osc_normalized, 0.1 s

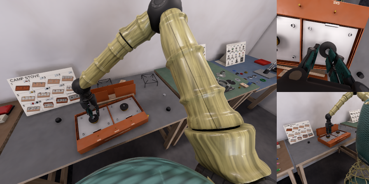R 604 132 128, 0 0 -100, -3 100 0, 31. Base. Head -18 43. Camera 129 -24 691, 70 -23 -68, -31 -95 0

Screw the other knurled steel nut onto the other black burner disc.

[0.033, -0.161, 0.033, -0.001, -0.001, 0.101, 0.43, 0.000, 0.000, 0.000, 0.000, 0.000]
